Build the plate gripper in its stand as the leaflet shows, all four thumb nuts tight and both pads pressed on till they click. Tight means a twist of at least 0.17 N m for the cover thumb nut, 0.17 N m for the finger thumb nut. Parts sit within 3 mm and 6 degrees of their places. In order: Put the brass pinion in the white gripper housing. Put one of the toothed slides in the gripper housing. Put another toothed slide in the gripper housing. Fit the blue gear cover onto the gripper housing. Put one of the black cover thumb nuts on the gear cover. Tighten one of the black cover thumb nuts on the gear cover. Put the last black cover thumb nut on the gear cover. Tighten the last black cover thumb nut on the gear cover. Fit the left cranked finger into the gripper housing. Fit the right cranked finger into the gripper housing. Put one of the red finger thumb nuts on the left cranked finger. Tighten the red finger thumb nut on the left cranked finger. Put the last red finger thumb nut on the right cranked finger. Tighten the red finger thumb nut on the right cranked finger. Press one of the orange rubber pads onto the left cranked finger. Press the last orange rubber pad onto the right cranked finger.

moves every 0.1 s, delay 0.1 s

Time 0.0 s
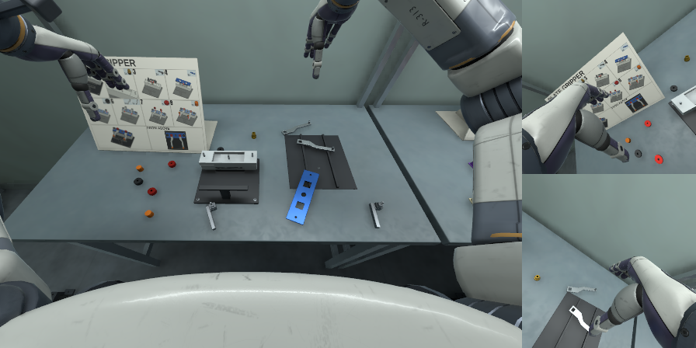C555 R535554372500600500501500600096t515488623i521606624m504606625r487607622l472604602e600543310 L420559339500600500499500400096t515512623i521394624m504394625r487393622l472396602e375571281

hold
R499500500
R496501499499500501500
R491503498498499503500
R485505496497498506500e498499501
R479507493496498509500e498499501
R474509490494498511500e498499501
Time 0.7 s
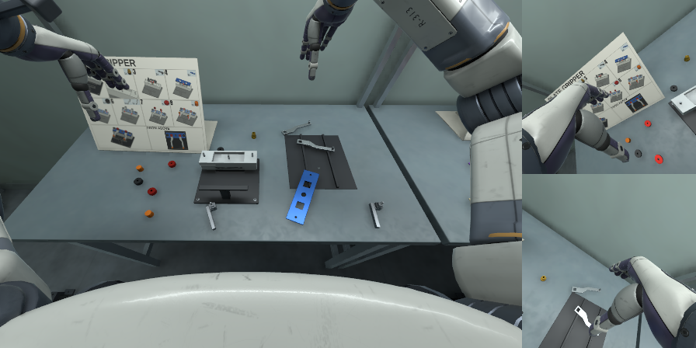C555 R530556371494600497499503600096t515488623i521606624m504606625r487607622l472604602e599543311 L420559339500600500499500400096t515512623i521394624m504394625r487393622l472396602e375571281

R467511487492498513500e496500502
R462510484490499516500e494499503
R458510480487499518500e494501503
R455509475484500519500e492500504
R452508471481501521500e492500504
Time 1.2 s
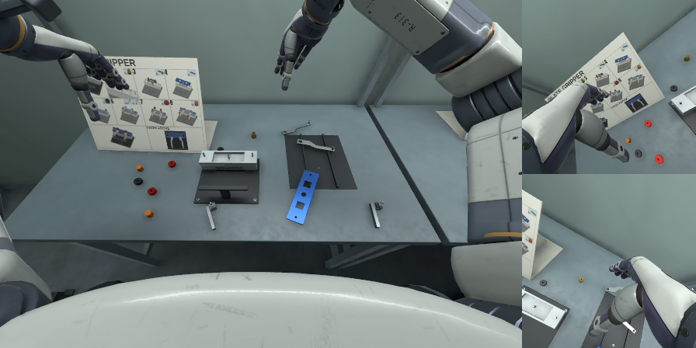C555 R514560364472594482495517598096t515488623i521606624m504606625r487607622l472604602e597543312 L420559339500600500499500400096t515512623i521394624m504394625r487393622l472396602e375571281

R449505468478502522500e492500504
R449502465475504523500e492502504
R449498463470506523500e489501505
R450494462466509523500e491502504
R452489464462511521500e488500505
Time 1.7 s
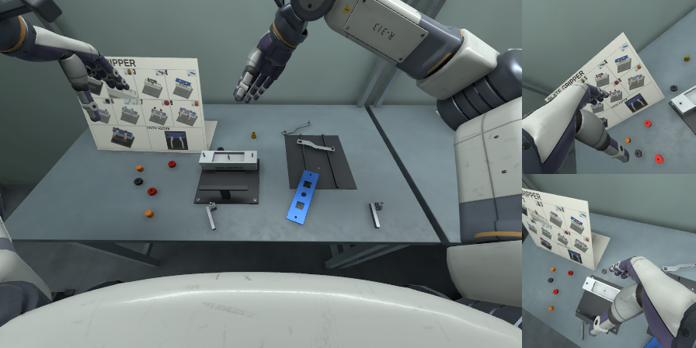C555 R487561346440564452487552585096t515488623i521606624m504606625r487607622l472604602e592543314 L420559339500600500499500400096t515512623i521394624m504394625r487393622l472396602e374571281

R454485466458512520500e488501505
R457483471454514518500e487501505
R460482478451516515500e489502504
R464483486448518512500e488501504
R466484493445519510500e488501504
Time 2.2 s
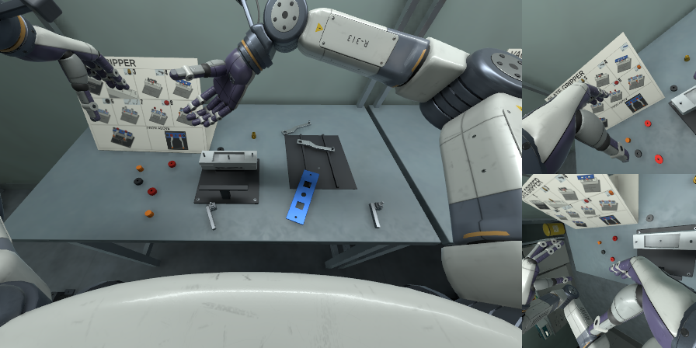C555 R463551330416499446477591533096t515488623i521606624m504606625r487607622l472604602e586543317 L420559339500600500499500400096t515512623i521394624m504394625r487393622l472396602e375571281

R469489501443520507500e487501504
R471496508441520504500e487502504
R475505514441520501500e486502504
R479510505444519501500e491505503
R485511481453515503500e497511502
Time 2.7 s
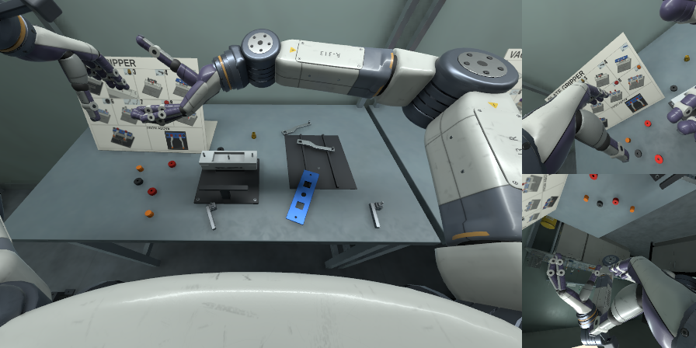C555 R447546333408461503464580451096t515488623i521606624m504606625r487607622l472604602e579544319 L420559339500600500499500400096t515512623i521394624m504394625r487393622l472396602e375571281

R492513461460512503500e503514501
R499513478458517499500
R505513514449525495500
R510515537442530494500
R514521538441531494500e502493499
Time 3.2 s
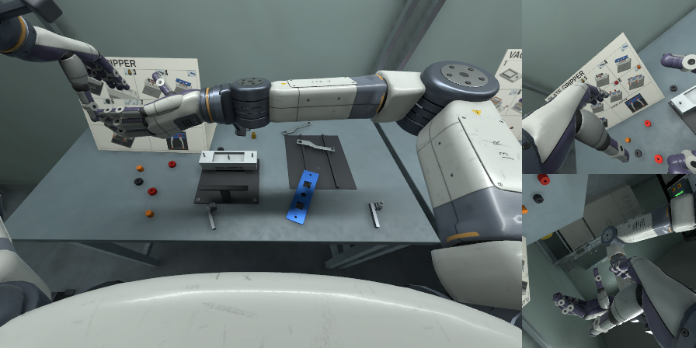C555 R444553329419487557442523422096t515488623i521606624m504606625r487607622l472604602e579548319 L420559339500600500499500400096t515512623i521394624m504394625r487393622l472396602e374571281

R518525528444530495500e500493499
R521528518447529495500e500494499
R523528509450529495500e501494499
R523527502455528494500e500496500
R523525496459526494500e500494499
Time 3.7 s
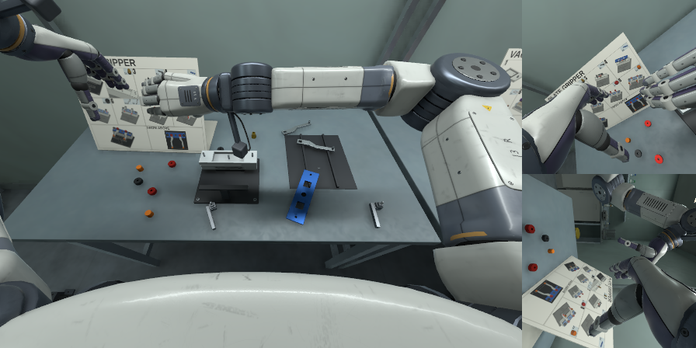C555 R456570342461566564408470475096t515488623i521606624m504606625r487607622l472604602e579545319 L420558339500600500499500400096t515512623i521394624m504394625r487393622l472396602e374571281

R522524491463524494500
R522520488467523493500
R520516486472521493500
R518513486476518493500
R516511486480516494500
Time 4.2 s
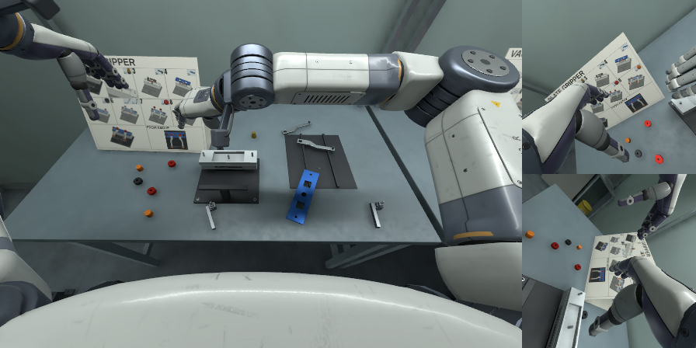C555 R467581336487595528406480526096t515488623i521606624m504606625r487607622l472604602e579543318 L420558339500600500499500400096t515512623i521394624m504394625r487393622l472396602e375571281

R514508488483513495500
R511506490487510495500
R508504492490508496500
R505502495494505497500
R502501497
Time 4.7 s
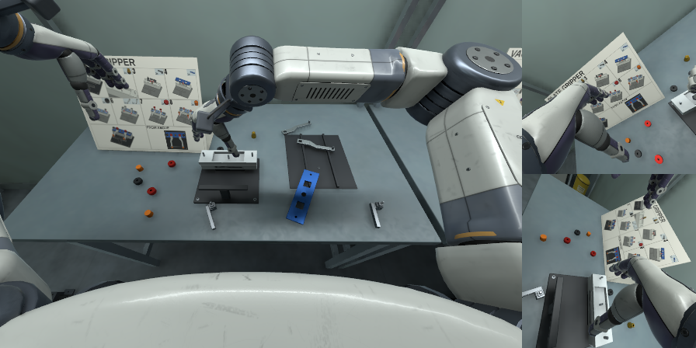C555 R474585330499600502413498549096t515488623i521606624m504606625r487607622l472604602e579542318 L420558339500600500499500400096t515512623i521394624m504394625r487393622l472396602e375571281

hold
R500500500500500500500
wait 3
Ri499500500m500491500r500498500
Ri497500500m500470494r500475500l501490505
Ri495500500m501447474r501445484l504460505
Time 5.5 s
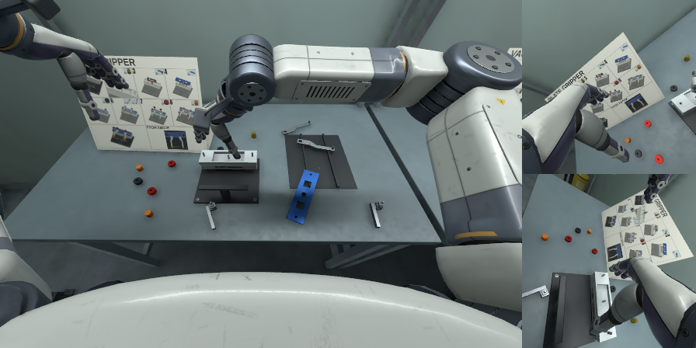C555 R475585329500600500414500551096t515488623i521606624m504604625r487606622l472604602e579542318 L420558339500600500499500400096t515512623i521394624m504394625r487393622l472396602e375571281

Ri495500500m502449453r502441459l507438483
Rm502470457r502462446l506448457
Rr502487462l503476456
Rl500498475
Rr500501497l500501491
